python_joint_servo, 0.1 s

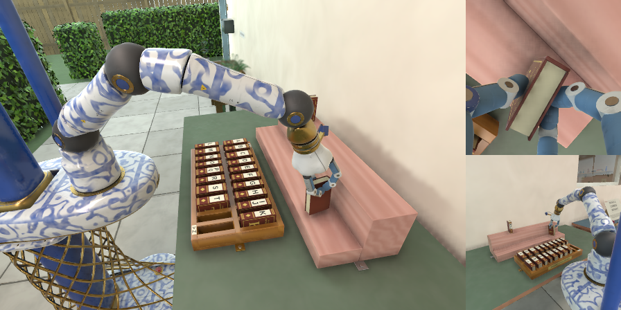R joints 37 51 26 65 -11 48 58, 696 -213 1002, 38 7 -92, 25 -97 3, 15, tips 0 -23 146, 7 10 142, -7 10 142. Torso joints 579. Base. Camera 430 -666 1430, 8 83 -55, 99 -14 -7
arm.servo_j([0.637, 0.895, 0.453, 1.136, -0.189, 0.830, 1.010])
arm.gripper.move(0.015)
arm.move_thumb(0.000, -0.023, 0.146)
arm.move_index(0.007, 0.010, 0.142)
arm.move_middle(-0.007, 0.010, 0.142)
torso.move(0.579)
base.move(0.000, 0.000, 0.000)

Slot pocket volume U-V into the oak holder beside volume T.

arm.servo_j([0.665, 0.905, 0.524, 1.096, -0.299, 0.943, 0.776])
arm.gripper.move(0.000)
arm.move_thumb(0.000, -0.004, 0.137)
arm.move_index(-0.001, -0.002, 0.135)
arm.move_middle(0.002, -0.002, 0.135)
